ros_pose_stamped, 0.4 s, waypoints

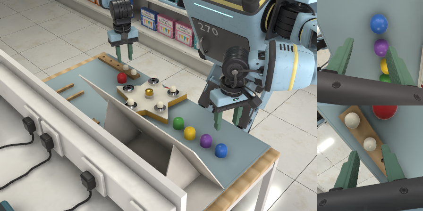R 356 -275 78, 1 2 -100, 93 -37 0, 35. L 432 282 119, 1 0 -100, 92 -39 1, 51. Base. Camera 1117 694 809, -55 -56 -62, -71 71 -1
right_pose: {position: {x: 0.3559, y: -0.2747, z: 0.0781}, orientation: {x: -0.827, y: -0.562, z: -0.007, w: 0.004}}
right_gripper: {position: 0.0350}
left_pose: {position: {x: 0.4317, y: 0.2824, z: 0.1187}, orientation: {x: 0.833, y: 0.553, z: 0.002, w: 0.003}}
left_gripper: {position: 0.0512}
base: {forward: 0.0000, left: 0.0000, turn_left: 0.000}

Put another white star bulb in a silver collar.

right_pose: {position: {x: 0.3530, y: -0.2797, z: 0.0764}, orientation: {x: -0.810, y: -0.586, z: -0.002, w: 0.001}}
right_gripper: {position: 0.0356}
left_pose: {position: {x: 0.4322, y: 0.2829, z: 0.1181}, orientation: {x: 0.833, y: 0.553, z: 0.001, w: 0.002}}
base: {forward: 0.0000, left: 0.0001, turn_left: 0.000}
